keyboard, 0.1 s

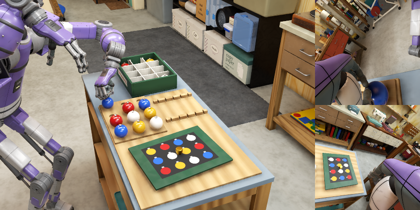R -278 417 905, 0 100 0, 96 0 -29, 96, tips 15 -12 123, 21 106 124, 4 106 125, -13 107 122. L -241 763 1273, 17 97 -18, 63 4 78, 0, tips 17 -35 105, 19 -57 107, 6 -44 71, -10 -41 63. Base. Camera 825, -1 53 85, 100 2 0

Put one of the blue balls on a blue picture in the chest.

L> r8 x1 index 1 1 0
